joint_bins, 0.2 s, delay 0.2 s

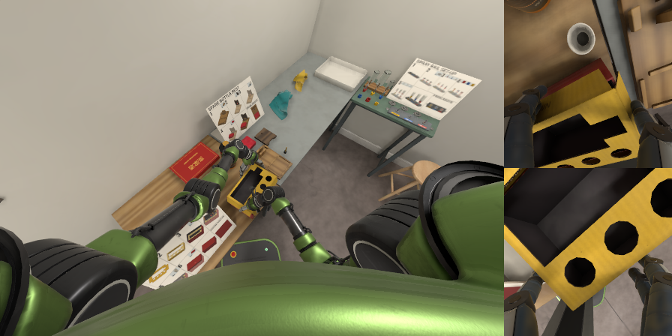R joints -20 -18 102 42 -72 84, 350 -49 877, 18 7 -98, 22 -98 -2, 126, tips 0 -71 146, 12 77 144, -12 68 148. L joints -22 34 36 47 -60 109, 564 -74 876, -18 -7 -98, 23 -97 3, 126, tips 0 72 146, 12 -67 149, -12 -75 145. Torso joints 795. Base. Camera 98 -10 1783, 47 -6 -88, -13 -99 0

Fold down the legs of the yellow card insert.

128 126 135 127 126 129 222 128 128 128 128 128 128 128 128 128 128 124 141 126 120 138 219 128 128 128 128 128 128 128 128 128 128 128 128 128
